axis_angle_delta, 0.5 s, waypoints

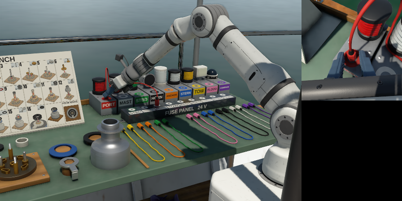R 826 228 941, 61 42 -67, 57 -82 0, 28. Camera -517 771 1429, 82 -46 -34, -48 -88 3

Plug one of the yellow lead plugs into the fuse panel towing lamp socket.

position: -1.6 -1.1 1.9; rotation: -0.53 0.78 -0.33 0.8
